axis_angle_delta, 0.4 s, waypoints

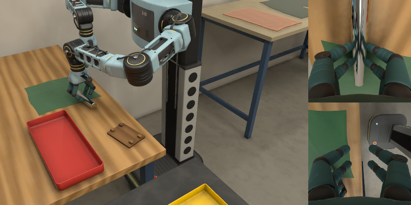R 344 -113 92, 0 0 -100, -100 0 0, 35, tips 19 -26 131, 19 25 131, -19 25 131, -19 -25 131. L 453 50 21, 0 0 -100, 98 17 0, 20, tips 19 18 129, 19 -19 130, -19 -19 131, -19 18 130. Base. Camera 745 1112 685, -44 -71 -55, -85 53 0

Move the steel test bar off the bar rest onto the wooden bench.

right position: 0.0 0.0 0.0; gripper: 3.5; thumb: 0.0 0.0 0.0; index: 0.0 0.0 0.0; middle: 0.0 0.0 0.0; ring: 0.0 0.0 0.0
left position: -0.9 -0.5 3.1; rotation: -0.01 0.02 -1.00 4.9; gripper: 0.6; thumb: 0.0 -2.8 -1.5; index: 0.0 4.4 -3.2; middle: 0.0 4.4 -3.3; ring: 0.0 -4.2 -3.0
base: 0.0 0.0 0.0
